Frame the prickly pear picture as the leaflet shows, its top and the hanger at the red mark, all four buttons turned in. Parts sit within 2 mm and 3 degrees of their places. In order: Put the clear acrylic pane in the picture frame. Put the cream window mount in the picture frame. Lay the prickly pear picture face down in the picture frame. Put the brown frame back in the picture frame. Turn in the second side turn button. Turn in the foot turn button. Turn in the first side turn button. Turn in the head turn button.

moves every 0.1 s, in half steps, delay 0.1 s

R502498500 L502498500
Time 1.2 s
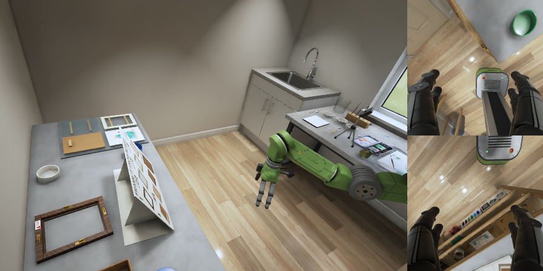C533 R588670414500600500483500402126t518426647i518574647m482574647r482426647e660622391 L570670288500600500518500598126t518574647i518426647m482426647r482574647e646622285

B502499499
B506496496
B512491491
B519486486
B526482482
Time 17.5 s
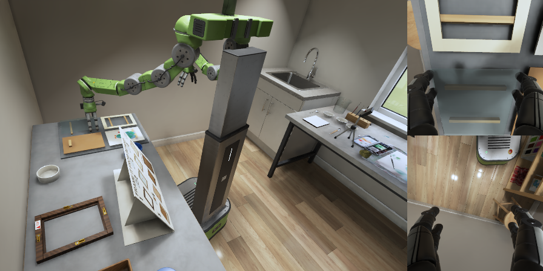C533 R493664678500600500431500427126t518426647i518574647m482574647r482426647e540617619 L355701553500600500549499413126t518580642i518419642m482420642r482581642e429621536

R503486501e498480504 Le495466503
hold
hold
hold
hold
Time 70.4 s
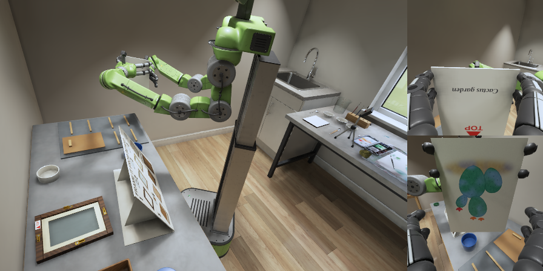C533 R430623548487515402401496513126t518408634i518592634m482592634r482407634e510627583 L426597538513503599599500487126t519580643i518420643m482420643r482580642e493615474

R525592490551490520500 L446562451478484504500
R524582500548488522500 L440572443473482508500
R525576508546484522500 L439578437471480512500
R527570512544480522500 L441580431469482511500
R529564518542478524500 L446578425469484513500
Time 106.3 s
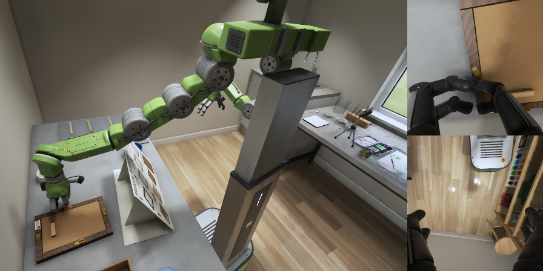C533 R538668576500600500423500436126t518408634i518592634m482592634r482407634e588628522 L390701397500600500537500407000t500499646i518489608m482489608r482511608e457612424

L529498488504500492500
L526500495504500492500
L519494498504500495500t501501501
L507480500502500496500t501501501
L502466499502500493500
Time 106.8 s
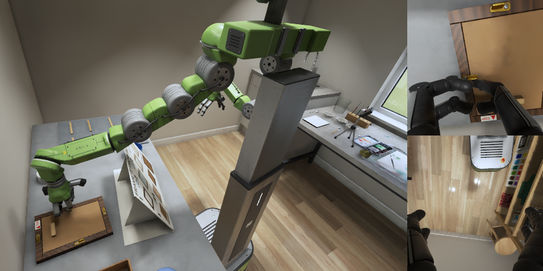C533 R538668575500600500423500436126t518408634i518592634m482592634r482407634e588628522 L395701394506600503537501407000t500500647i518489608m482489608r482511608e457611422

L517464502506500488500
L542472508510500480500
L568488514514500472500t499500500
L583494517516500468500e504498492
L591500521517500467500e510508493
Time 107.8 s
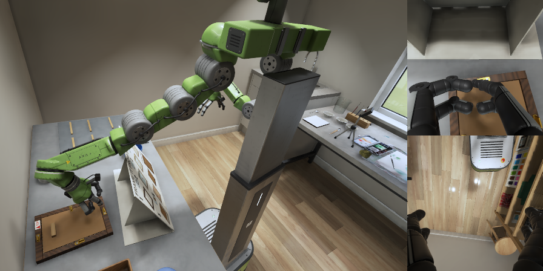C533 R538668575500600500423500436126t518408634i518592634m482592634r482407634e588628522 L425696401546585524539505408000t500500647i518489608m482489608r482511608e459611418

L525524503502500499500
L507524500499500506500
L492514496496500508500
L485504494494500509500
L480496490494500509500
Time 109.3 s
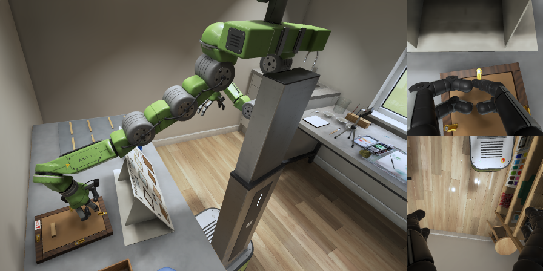C533 R538668576500600500423500436126t518408634i518592634m482592634r482407634e588628522 L422696394538590522539506408000t500500647i518489608m482489608r482511608e460611416

L508492418496498518500
L510500407494500522500
L508500408491500522500
R503500500 L507498417490500520500
L505502428489500518500
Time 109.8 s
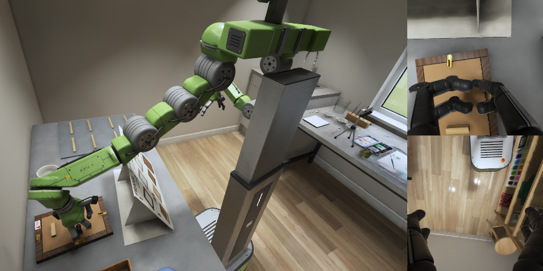C533 R538668575500600500423500436126t518408634i518592634m482592634r482407634e588628522 L423695372523595519538509408000t500500647i518489608m482489608r482511608e465609406

L503510448489500516500
L501520469490500513500
L502526489492500509500
L501524502494500505500
L495512514
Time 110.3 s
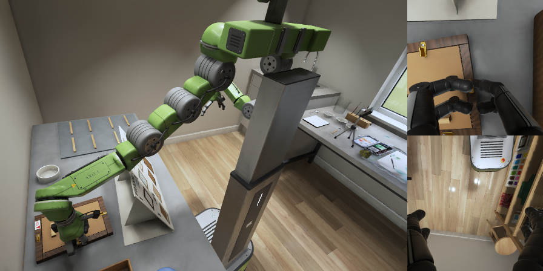C533 R538668575500600500423500436126t518408634i518592634m482592634r482407634e588628522 L423700362513598512538506408000t500500647i518489608m482489608r482511608e469611403

L493504523500500500500
L488500524
L483498523499500498500t500499500
L479498519496500501500
L478498511495500504500t500498499
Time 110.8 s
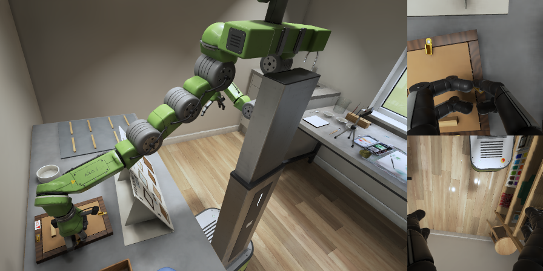C533 R538668575500600500423500436126t518408634i518592634m482592634r482407634e588628522 L419701367513599510538505407000t500501647i518489608m482489608r482511608e468612406

L483498508496500505500
L490494503
L500482500502500499500
L502466499504500495500
L490464497502500499500
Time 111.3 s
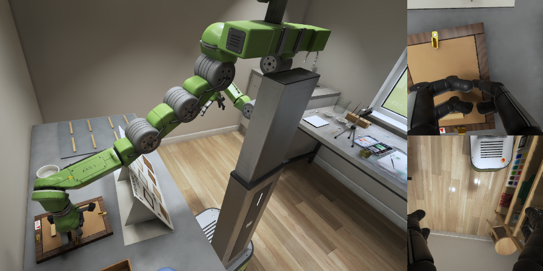C533 R538668575500600500423500436126t518408634i518592634m482592634r482407634e588628522 L416699368512599509538504407000t500499646i518489608m482489608r482511608e466612407

L474472495496500505500
L456486491490500513500
L440494488485500519500t500501500
L432498487482500526500
L431500485479500529500
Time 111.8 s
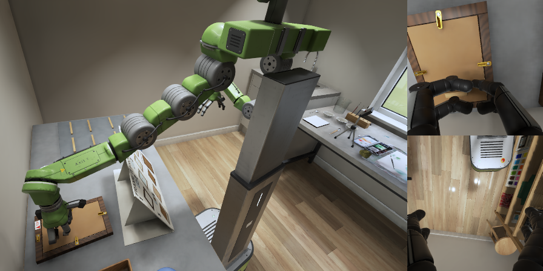C533 R538668575500600500423500436126t518408634i518592634m482592634r482407634e588628522 L405695366503600502537501407000t500500646i518489608m482489608r482511608e463608407

L432502484480500530500
L432500484479500531500
L438500484479500531500
L446504488480500530500
L458510492485500527500
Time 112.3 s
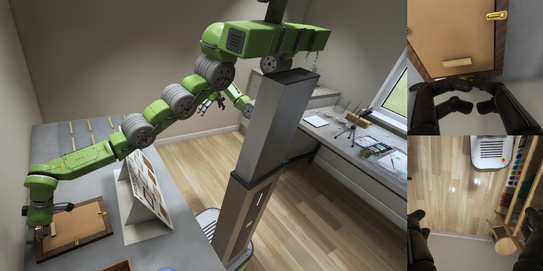C533 R538668575500600500423500436126t518408634i518592634m482592634r482407634e588628522 L387696361478596485538494408000t500500646i518489608m482489608r482511608e462610411

L476520495487500522500
L493526500491500517500
L505526504493500510500
L516514505500500500500
L526504511507500490500
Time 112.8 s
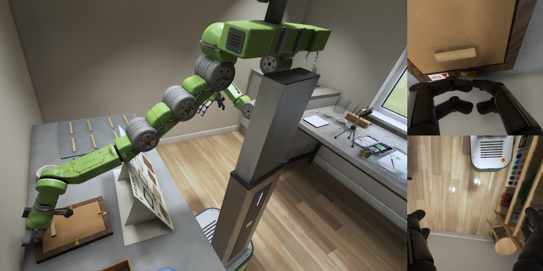C533 R538668575500600500423500436126t518408634i518592634m482592634r482407634e588628522 L382701361465591477539492408000t500500646i518489608m482489608r482511608e464615414

L527498512511500484500
L526498518511500484500
L520498523509500486500t500499501
L512496526507500490500
L506494521505500494500
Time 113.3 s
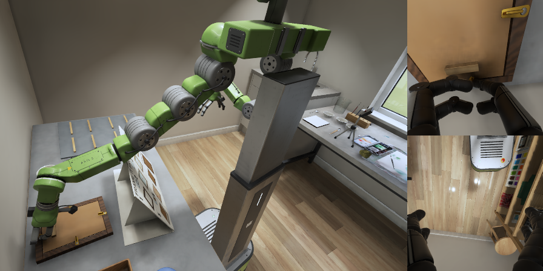C533 R538668575500600500423500436126t518408634i518592634m482592634r482407634e588628522 L387701365476596485538495408000t500501647i518489608m482489608r482511608e464614413

L504498515t501498499
L500496507502500499500
hold
L503496500
hold
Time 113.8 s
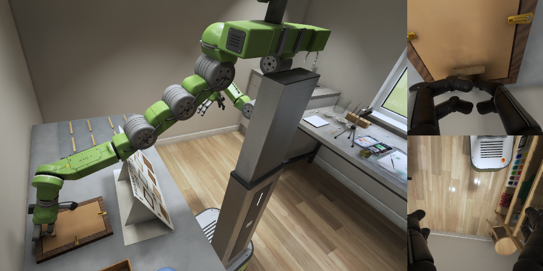C533 R538668575500600500423500436126t518408634i518592634m482592634r482407634e588628522 L387701368479597486538495408000t501500647i518489608m482489608r482511608e462613414

L506494501
L506482498503500498500
L506466495505502494500
L510446497506502491500
L519436505506500491500t500501500
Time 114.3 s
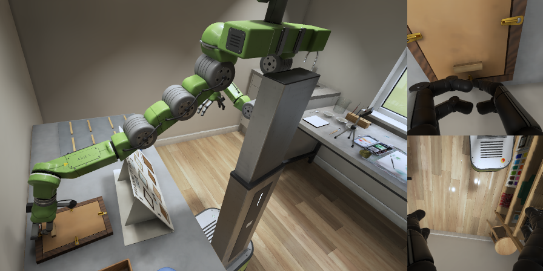C533 R538668576500600500423500436126t518408634i518592634m482592634r482407634e588628522 L388697367481598489537496407000t501499647i518489608m482489608r482511608e462612413

L532420519506500491500
L543406530507500490500e531536521
L557398542509500488500e529532521
L565398549509500486500e525522519
L564408547509500486500
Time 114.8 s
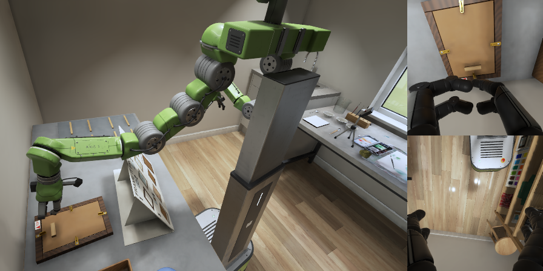C533 R538668575500600500423500436126t518408634i518592634m482592634r482407634e588629522 L398674374489599494537498407000t501500647i518489608m482489608r482511608e469620418

L556424540509500486500
L544442532509500488500
L537454525507502490500
L529464518
L522472516505500494500
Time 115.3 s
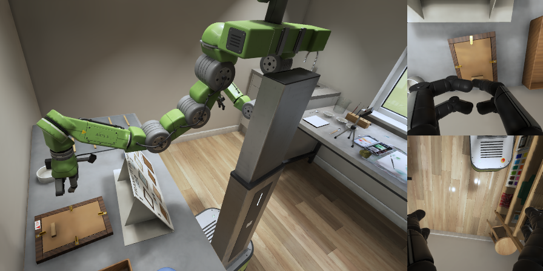C533 R538668575500600500423500436126t518408634i518592634m482592634r482407634e588628522 L410658383498600499536500407000t501500647i518489608m482489608r482511608e474621421

L514484509
Le504482502
hold
hold
hold
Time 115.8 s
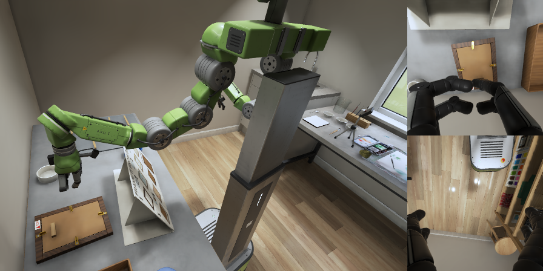C533 R538668575500600500423500436126t518408634i518592634m482592634r482407634e588628522 L412655385500600501537501407000t501500647i518489608m482489608r482511608e475618422

hold
Lt500503501i500499504m500499504r500501504
Lt505521506i500491521m500491521r500509521
Lt510545507i500467537m500467537r500533537
Lt515561500i500450533m500450533r500550533
Lt511549495i500448516m500448516r500552516
